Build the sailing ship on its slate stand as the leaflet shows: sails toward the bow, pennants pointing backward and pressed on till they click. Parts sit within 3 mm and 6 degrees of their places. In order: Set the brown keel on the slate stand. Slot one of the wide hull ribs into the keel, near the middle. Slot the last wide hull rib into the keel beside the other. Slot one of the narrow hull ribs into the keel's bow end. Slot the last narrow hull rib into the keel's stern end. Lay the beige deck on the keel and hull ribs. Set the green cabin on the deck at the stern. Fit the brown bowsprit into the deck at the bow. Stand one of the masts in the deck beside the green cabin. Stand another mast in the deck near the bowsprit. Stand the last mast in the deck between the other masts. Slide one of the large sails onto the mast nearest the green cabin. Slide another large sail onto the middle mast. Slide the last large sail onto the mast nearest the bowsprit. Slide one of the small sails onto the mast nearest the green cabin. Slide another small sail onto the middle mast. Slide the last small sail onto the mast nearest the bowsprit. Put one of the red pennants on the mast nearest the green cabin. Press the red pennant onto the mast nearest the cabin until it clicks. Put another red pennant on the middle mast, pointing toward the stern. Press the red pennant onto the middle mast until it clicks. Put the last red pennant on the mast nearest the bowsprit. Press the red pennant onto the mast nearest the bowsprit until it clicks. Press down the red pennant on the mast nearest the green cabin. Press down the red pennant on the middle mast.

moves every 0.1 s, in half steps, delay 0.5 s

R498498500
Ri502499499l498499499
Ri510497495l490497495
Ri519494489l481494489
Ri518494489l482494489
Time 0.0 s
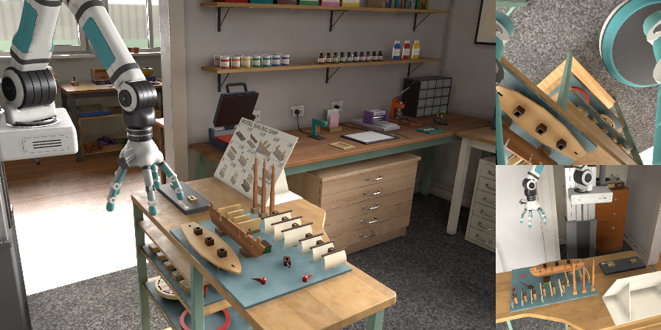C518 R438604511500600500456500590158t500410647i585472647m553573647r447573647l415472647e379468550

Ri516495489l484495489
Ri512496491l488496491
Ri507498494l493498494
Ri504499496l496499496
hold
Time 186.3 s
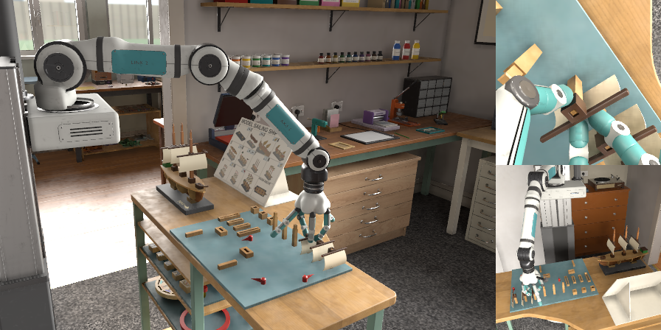C518 R552655560500600500549500413020t500478646i613463629m510514647r491513648l388463630e475525547

Rt500514492i494502505m494489493l507503506
R498490500t500514492i494502505m495488493r507487492l506502505
R498476500i494502505l506502505
R498450500i494502504l506502504
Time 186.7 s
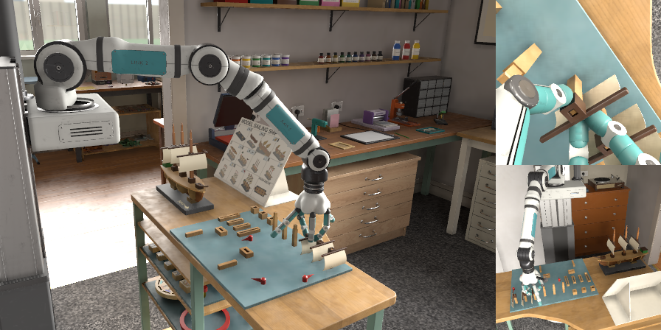C518 R552655560500600500549500413017t500479646i611464630m507512646r492512646l388463630e475525547

R498422500i494502504r506487492
R489404513i494502504
R473400536i493502504l504501503
R454410562498500498500i493502504m496488494r505486492l506502503
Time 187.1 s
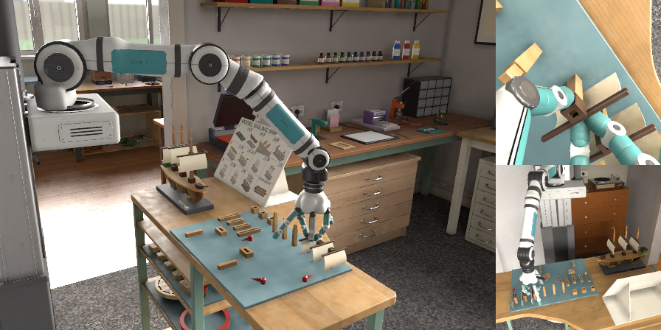C518 R552654560500600500549500413015t500480646i605466636m507512646r493512647l395466636e475525547

R440430585l504501503
R430446598498500498500i495502502l501500500
R428452600498500498500t500514493l501500500
R428452598498500496500i497501501l497499498
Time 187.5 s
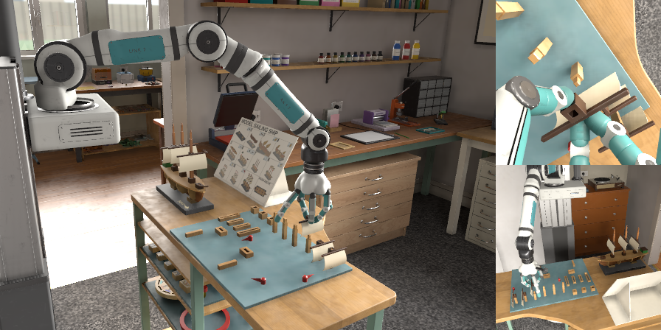C518 R550637562501600500549500413015t500480646i598468641m507512646r493512646l401468640e474511547

R428450598
R428450598500498498500
R430450598500498496500
R430452598t500515492m498489494r505486492
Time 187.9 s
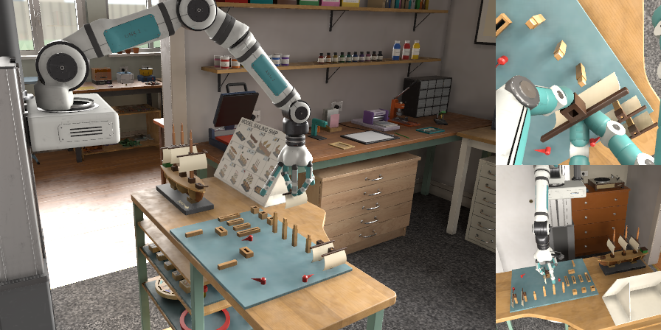C518 R538623580503600498549497413015t500479646i591470644m507511646r493511646l404469643e466492556

R430450598498500498500
R428450598498500498500
R428450598498500496500
R431452596
